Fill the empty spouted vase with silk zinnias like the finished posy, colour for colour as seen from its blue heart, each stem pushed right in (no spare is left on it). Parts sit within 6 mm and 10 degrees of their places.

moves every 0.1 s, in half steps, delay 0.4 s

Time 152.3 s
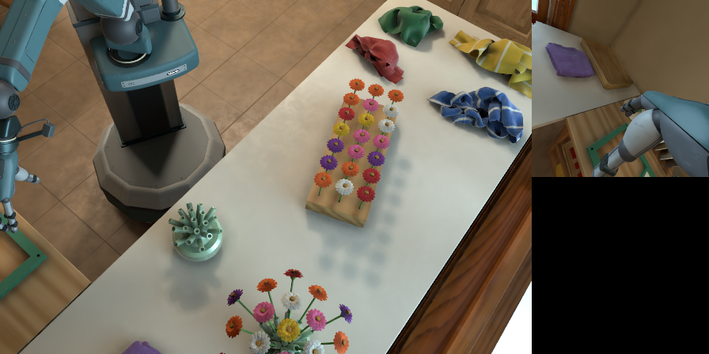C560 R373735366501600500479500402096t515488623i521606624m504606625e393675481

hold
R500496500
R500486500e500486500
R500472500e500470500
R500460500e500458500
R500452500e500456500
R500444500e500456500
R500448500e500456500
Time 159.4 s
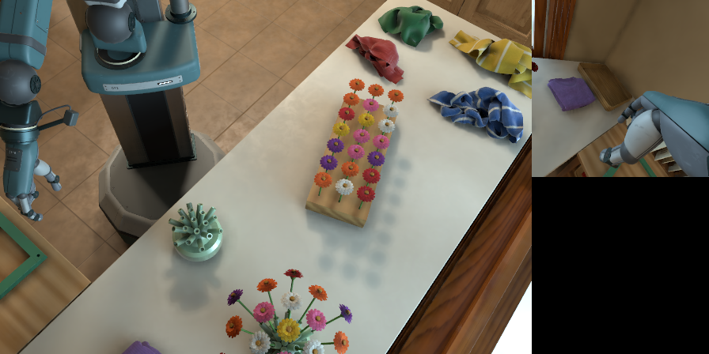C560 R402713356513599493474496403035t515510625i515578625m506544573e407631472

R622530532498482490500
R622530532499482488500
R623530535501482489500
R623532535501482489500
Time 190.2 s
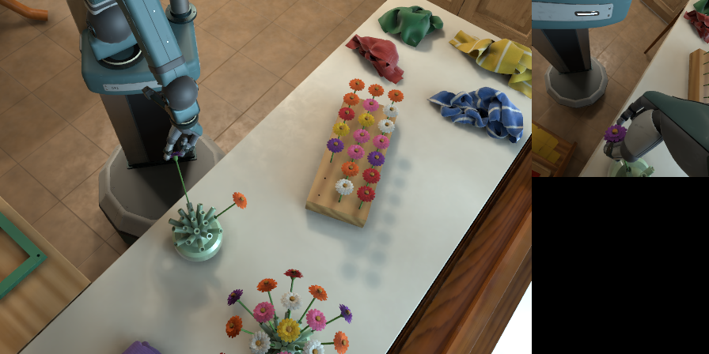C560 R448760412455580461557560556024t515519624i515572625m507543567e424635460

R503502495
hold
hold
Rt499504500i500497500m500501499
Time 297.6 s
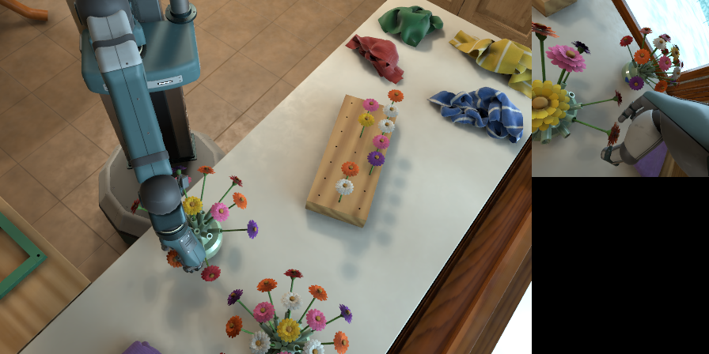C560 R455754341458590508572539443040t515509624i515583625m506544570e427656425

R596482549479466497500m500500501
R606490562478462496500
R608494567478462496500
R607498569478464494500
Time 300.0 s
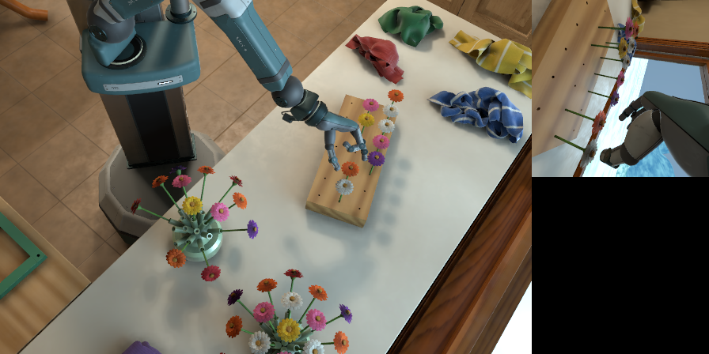C560 R558755406531558424593500538040t515509624i515584625m506543574e463656458

R500532500
R500536500i500495500
R500530500t500504500i500495500
R498518499i500495500
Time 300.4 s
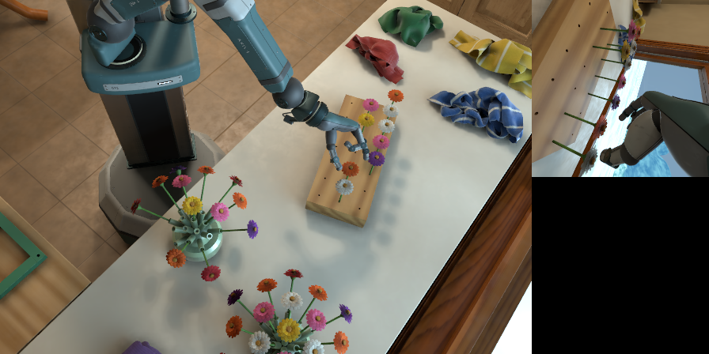C560 R558755406531557424592500538040t515509624i515584625m506543574e464657458

Rt500503500i500495500
R500500500t500504500i500495500
Rt500504500i500495500
Rt500501500i500498500
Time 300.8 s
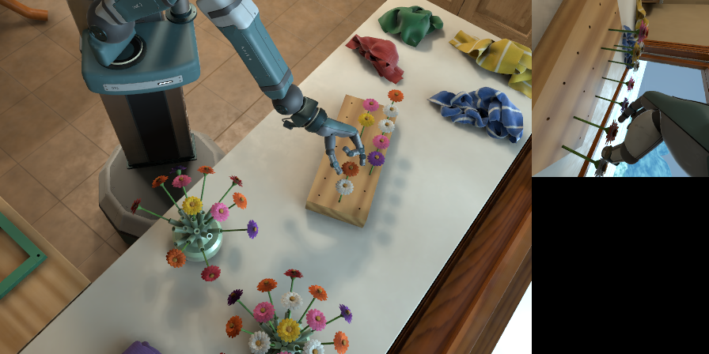C560 R558763406531557424592500538031t515514624i515577625m506543574e467660456

R500496500t500503499i500496499m500500499
R500482500t501505499i501495499m500500497
R500464500t501506499i501494499
R498440499t500506500m500500497
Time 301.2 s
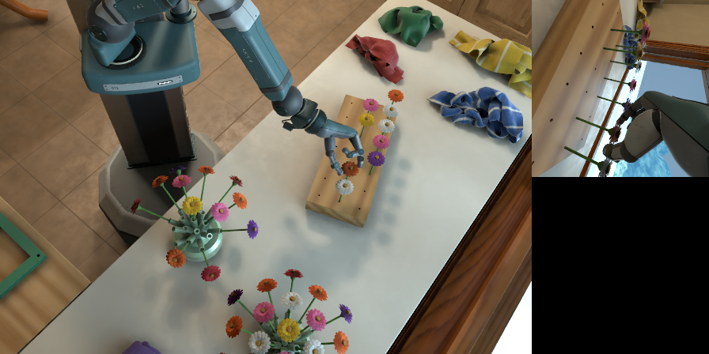C560 R558763406531557424592500538027t515517625i515573626m506543574e467660456

R495428497502502501500m500500497
R477432487504504506500m500500497
R455446473506506516500m500500497
R430462452509510524500
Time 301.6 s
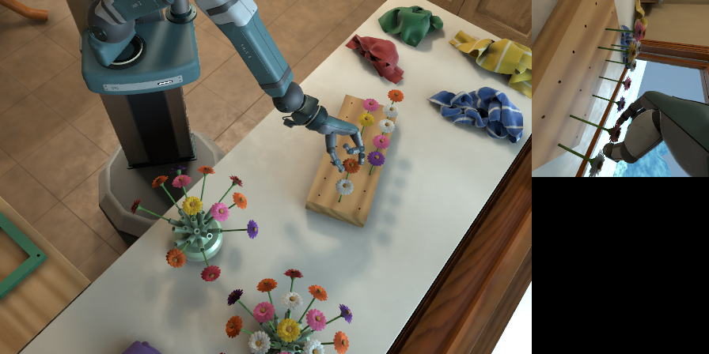C560 R559756406531557424592500538025t515518624i516572625m506544571e463656458

R411474435511514529500
R403484424514516533500
R401490419514516533500
R403492415514516531500
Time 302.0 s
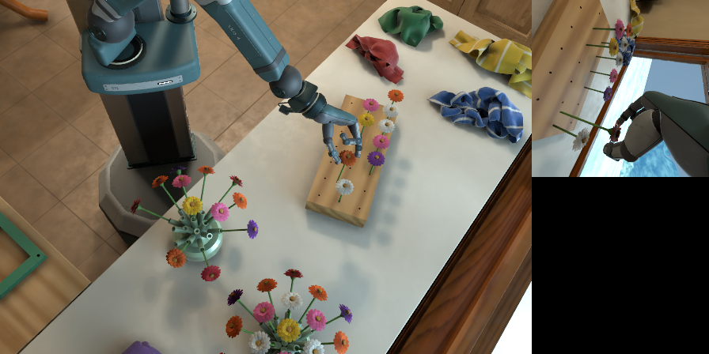C560 R550744401522563425594508534024t515519625i516572625m506544568e454648459

R402494413516516532500
R402494411517516530500t501505499i500494499m500501499
R403498409518516528500
R404502407519518526500
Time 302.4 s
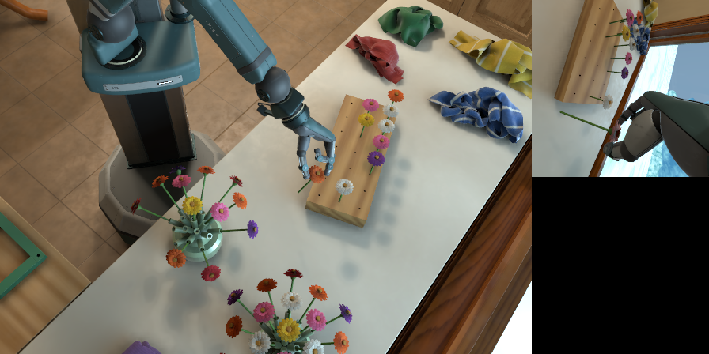C560 R529742386498572430593527525024t515519625i516571625m506544567e445644456

R408506404518516524500
R414512401517516521500
R421518404515514516500
R439518421510510511500
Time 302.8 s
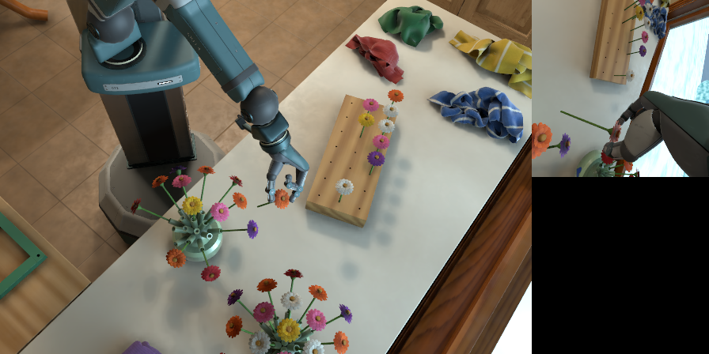C560 R508741368475577442589542519024t516519624i515571625m506544567e442646447

R457512445506506507500
R479506470
hold
R496500498500500500500
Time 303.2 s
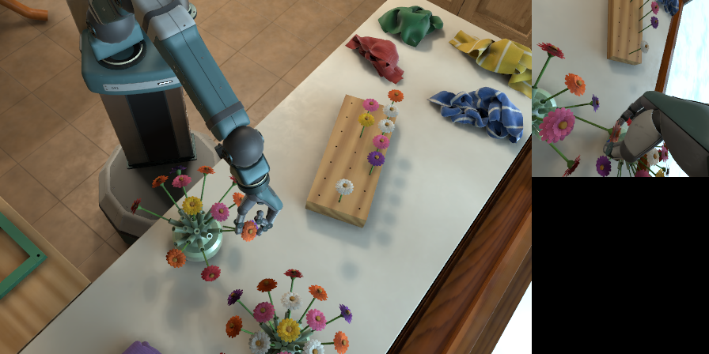C560 R492745350461579453584551516023t516519624i515571625m506544566e442655434

hold
hold
R497508503
R493514506501498503500
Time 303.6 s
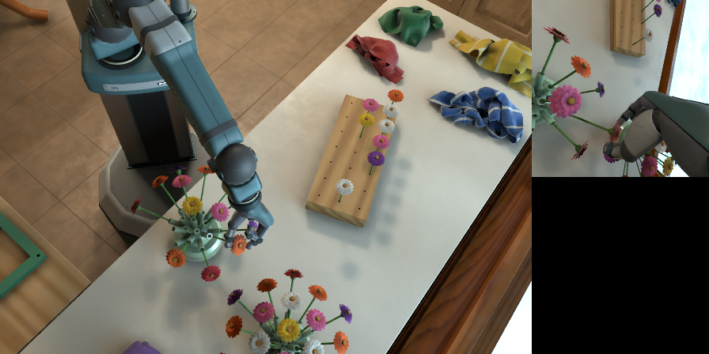C560 R489745347459579455584552515023t516519624i515570625m506544566e442657432

R488518508t499505499
R486518511
R483524514
R481528518500502500500
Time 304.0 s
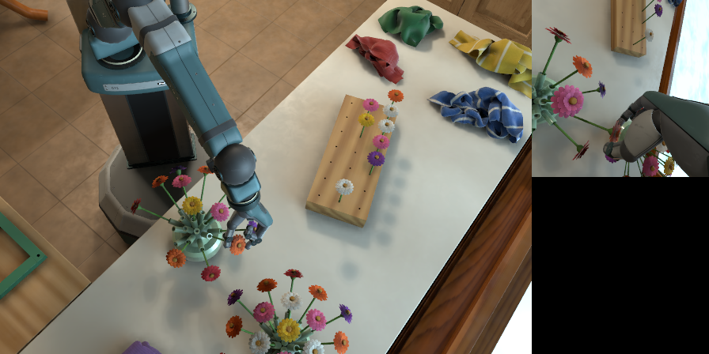C560 R489747347459579455584553516023t516519624i515570625m506544566e442657432

R480528515
R483522514
R490512508
hold
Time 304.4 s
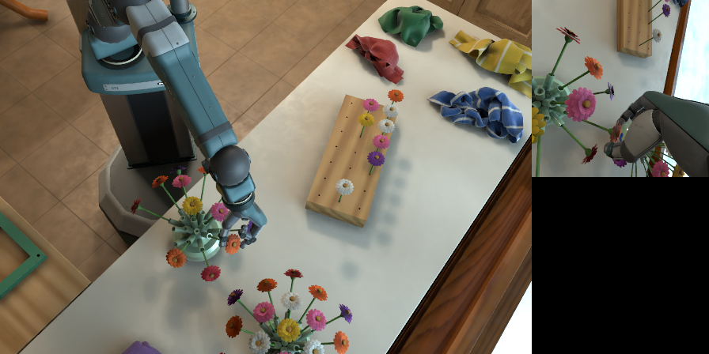C560 R485752350458579455583553516023t515520624i515570625m506544566e441656432

R500500500
hold
Rt500504500i501496500
R499500502t500501500i500499500
